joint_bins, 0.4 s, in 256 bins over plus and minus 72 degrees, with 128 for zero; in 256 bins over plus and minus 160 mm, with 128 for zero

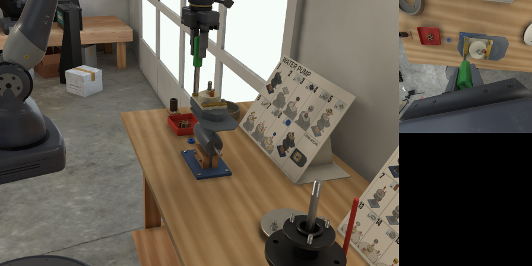R joints 14 33 60 0 88 -23, 552 -123 345, -1 -1 -100, 17 -99 0, 25. Torso joints 501. Base. Camera -101 -1210 700, 47 77 -43, 86 -51 4

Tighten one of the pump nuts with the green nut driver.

128 128 128 128 128 214 0 128 128 128 128
